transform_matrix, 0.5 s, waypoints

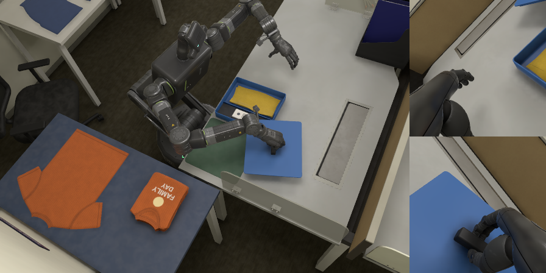R 666 -53 101, 0 0 -100, 84 54 0, 17, tips 16 33 123, 24 65 125, 7 65 125, -10 43 56, -22 42 51. L 429 372 127, 0 0 -100, -100 -1 0, 96, tips 15 25 115, 21 -118 116, 4 -119 117, -12 -119 114, -28 -116 93. Base. Camera 1050 -763 1561, -40 33 -86, 76 63 -11
right matrix: -0.543 0.840 0.001 0.666 0.840 0.543 0.000 -0.053 0.000 0.000 -1.000 0.101; gripper: 0.017; thumb: 0.016 0.033 0.123; index: 0.024 0.065 0.125; middle: 0.007 0.065 0.125; ring: -0.010 0.043 0.056; little: -0.022 0.042 0.051
left matrix: 0.006 -1.000 -0.001 0.429 -1.000 -0.006 0.001 0.372 -0.001 0.001 -1.000 0.127; gripper: 0.096; thumb: 0.015 0.025 0.115; index: 0.021 -0.118 0.116; middle: 0.004 -0.119 0.117; ring: -0.012 -0.119 0.114; little: -0.028 -0.116 0.093
base: 0.000 0.000 0.000

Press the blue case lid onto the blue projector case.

right matrix: -0.822 0.569 -0.001 0.583 0.569 0.822 0.001 0.001 0.002 0.000 -1.000 0.101; gripper: 0.001; thumb: 0.017 0.056 0.114; index: 0.022 0.052 0.121; middle: 0.006 0.052 0.120; ring: -0.011 0.043 0.056
left little: -0.028 -0.116 0.094
base: 0.000 0.000 0.001
